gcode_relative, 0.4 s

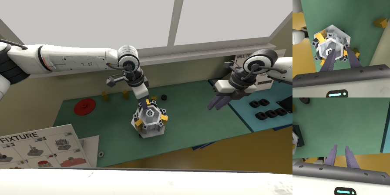R 423 -345 177, 0 0 -100, 0 -100 0, 31. L 430 22 191, 6 -14 -99, 91 41 0, 42. Base. Head 1 52. Camera 145 1 606, 62 1 -79, 2 -100 0

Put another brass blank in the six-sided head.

T2 G91 G1 X78.9 Y-42.9 Z-18.0 A-0.2 B-0.9 C-15.5 S41.6
